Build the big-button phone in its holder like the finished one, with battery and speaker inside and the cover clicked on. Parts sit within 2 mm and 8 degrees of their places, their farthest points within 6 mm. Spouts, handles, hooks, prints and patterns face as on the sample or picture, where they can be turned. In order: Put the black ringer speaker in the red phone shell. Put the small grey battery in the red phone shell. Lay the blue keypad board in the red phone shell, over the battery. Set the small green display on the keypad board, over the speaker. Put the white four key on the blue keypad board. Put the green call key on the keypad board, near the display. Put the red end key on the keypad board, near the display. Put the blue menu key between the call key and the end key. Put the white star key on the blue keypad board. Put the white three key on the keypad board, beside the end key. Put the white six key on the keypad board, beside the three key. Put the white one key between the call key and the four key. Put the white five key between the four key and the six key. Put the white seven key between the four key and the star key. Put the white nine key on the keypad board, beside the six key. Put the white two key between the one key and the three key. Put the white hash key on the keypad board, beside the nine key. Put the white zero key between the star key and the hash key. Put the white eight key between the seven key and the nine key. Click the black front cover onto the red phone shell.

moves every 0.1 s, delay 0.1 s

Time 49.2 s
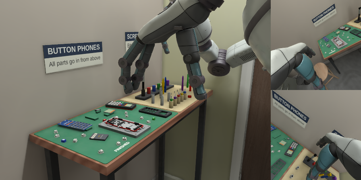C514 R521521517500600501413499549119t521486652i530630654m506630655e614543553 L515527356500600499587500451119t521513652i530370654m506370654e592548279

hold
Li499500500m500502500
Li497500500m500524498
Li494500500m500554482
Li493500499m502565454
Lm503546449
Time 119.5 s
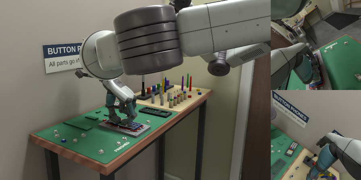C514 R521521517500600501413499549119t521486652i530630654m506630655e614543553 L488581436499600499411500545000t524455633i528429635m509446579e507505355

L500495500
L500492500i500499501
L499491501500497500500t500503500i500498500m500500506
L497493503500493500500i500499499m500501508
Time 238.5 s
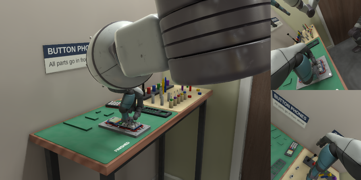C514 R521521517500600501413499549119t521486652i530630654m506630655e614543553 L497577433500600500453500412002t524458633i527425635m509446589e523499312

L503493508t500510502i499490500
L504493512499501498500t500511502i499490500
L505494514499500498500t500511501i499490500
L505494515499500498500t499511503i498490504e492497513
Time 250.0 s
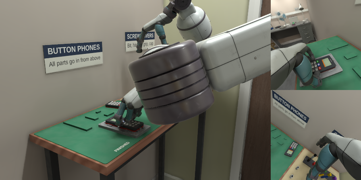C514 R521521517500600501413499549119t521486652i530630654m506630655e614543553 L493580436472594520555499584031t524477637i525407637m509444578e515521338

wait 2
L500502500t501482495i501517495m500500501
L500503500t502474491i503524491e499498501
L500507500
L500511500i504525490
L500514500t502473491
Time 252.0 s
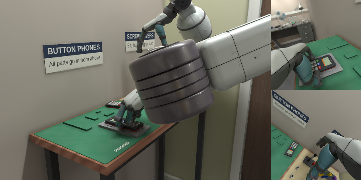C514 R521521517500600501413499549119t521486652i530630654m506630655e614543553 L493582436471594520555499584032t525477636i524406636m509444579e515520338

L500496500
hold
hold
hold
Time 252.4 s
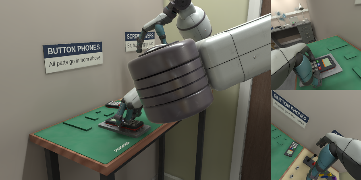C514 R521521517500600501413499549119t521486652i530630654m506630655e614543553 L493580436472594520555499584031t524477637i524407637m509444579e515520338

Lt502473491m500500499
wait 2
L500501500
L500502500
L500502500
L500502500t502479494i503519493
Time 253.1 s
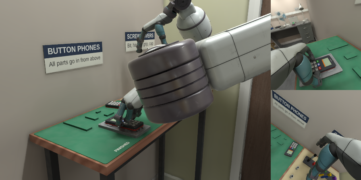C514 R521521517500600501413499549119t521486652i530630654m506630655e614543553 L492581436472594520555499584031t525477637i524407637m509444578e515520338

Lt501493498i501507498
Lt500500501i500500501
Lt500501502i500499502
Lt497502503i499499503
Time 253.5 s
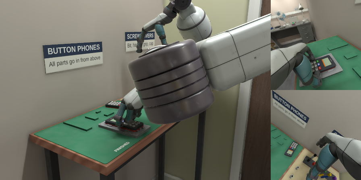C514 R521521517500600501413499549119t521486652i530630654m506630655e614543553 L492581436472594520555499584031t525477637i524406637m509444578e515520338

Lt499502503i499498503
Lt498502504i499497505
Lt499502505i499497505
Lt498502504i499499504
Li500500501
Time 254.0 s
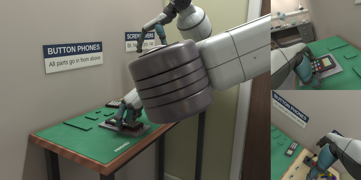C514 R521521517500600501413499549119t521486652i530630654m506630655e614543553 L492581436472594520555499584037t523481643i523402643m509444578e515520338

Lt498501501i500501499
L500499500t500502501
L500496500t500502500
L500492500499501500500t501502500
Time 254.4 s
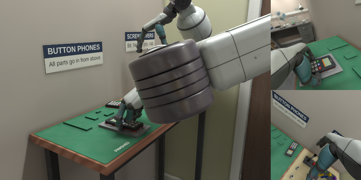C514 R521521517500600501413499549119t521486652i530630654m506630655e614543553 L493581436472594520555499584037t522481645i523402644m509444578e515520338

L500489500499502499500t501499498m500500501
L499483497498507498500t501499498m500501506e498485492
L497476494497512496500m500500507e499477485
L494469490495519494500t500500499m500500507e502470475
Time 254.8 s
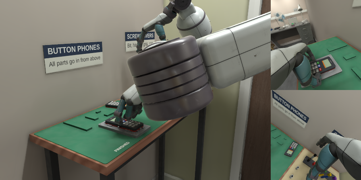C514 R521521517500600501413499549119t521486652i530630654m506630655e614543553 L493576436474595519558499581037t523481643i523403644m509445580e515518337

L492466485492524492500m500500507e505466468
L491465479490530492500m500501506
L490466476488532492500m500501505
L490470474488531494500i500499500
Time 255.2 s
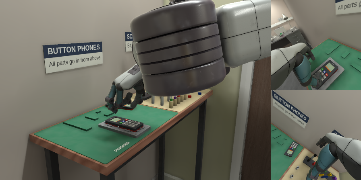C514 R521521517500600501413499549119t521486652i530630654m506630655e614543553 L490564430489598515581500559037t523481642i523403644m509445590e516505325

L490475476489528496500
L493483482492521497500
L496489489495513498500
L498495495498506499500
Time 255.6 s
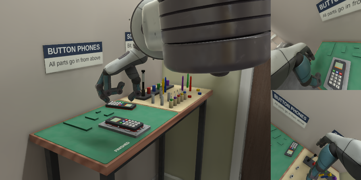C514 R521521517500600501413499549119t521486652i530630654m506630655e614543553 L487553420499600502597501524037t523481642i523402644m509446592e523496311

L499498498499502500500
hold
hold
hold
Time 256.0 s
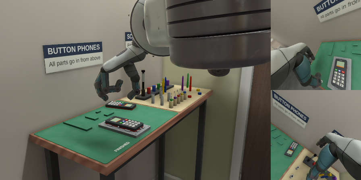C514 R521521517500600501413499549119t521486652i530630654m506630655e614543553 L487552419500600500598500519037t523481642i523402644m509446592e524495310

hold
hold
hold
hold
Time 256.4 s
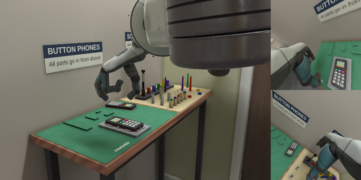C514 R521521517500600501413499549119t521486652i530630654m506630655e614543553 L487552419500600500598500519037t523481642i523402644m509446592e524495310

hold
hold
hold
hold
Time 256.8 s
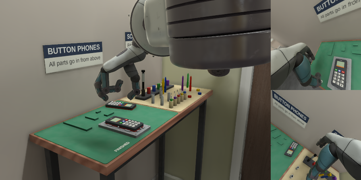C514 R521521517500600501413499549119t521486652i530630654m506630655e614543553 L487552419500600500598500519037t523481642i523402644m509446592e524495310

done
